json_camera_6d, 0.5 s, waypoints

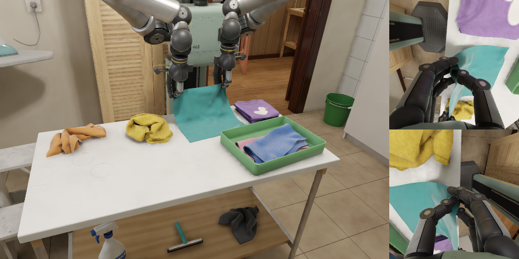R -76 -145 1126, -13 71 69, -38 -68 63, 0, tips 0 -2 144, 23 -5 144, 0 12 150, -23 -5 144. L 120 -191 1191, -7 81 58, 40 56 -72, 0, tips 0 3 142, 23 0 144, 0 -12 148, -23 0 144. Base. Camera 1374, 3 -86 -51
{"right": {"position": [-0.076, -0.145, 1.126], "rotation": [-0.916, 0.184, -0.358, -0.382, -0.680, 0.626], "gripper": 0.000, "thumb": [0.000, -0.002, 0.144], "index": [0.023, -0.005, 0.144], "middle": [0.000, 0.012, 0.150], "ring": [-0.023, -0.005, 0.144]}, "left": {"position": [0.120, -0.191, 1.191], "rotation": [0.912, -0.182, 0.369, 0.404, 0.559, -0.724], "gripper": 0.000, "thumb": [0.000, 0.003, 0.142], "index": [0.023, 0.000, 0.144], "middle": [0.000, -0.012, 0.148], "ring": [-0.023, 0.000, 0.144]}, "base": [0.000, 0.000, 0.000]}

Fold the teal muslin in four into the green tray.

{"right": {"position": [-0.055, -0.128, 1.104], "rotation": [-0.916, 0.182, -0.359, -0.385, -0.652, 0.653], "gripper": 0.000, "thumb": [0.000, 0.008, 0.139], "index": [0.023, -0.005, 0.143], "middle": [0.000, -0.003, 0.144], "ring": [-0.023, -0.005, 0.144]}, "left": {"position": [0.138, -0.177, 1.180], "rotation": [0.912, -0.183, 0.368, 0.403, 0.567, -0.719], "gripper": 0.000, "thumb": [0.000, -0.004, 0.139], "index": [0.023, 0.000, 0.144], "middle": [0.000, 0.000, 0.144], "ring": [-0.023, 0.000, 0.144]}, "base": [0.000, 0.000, 0.000]}
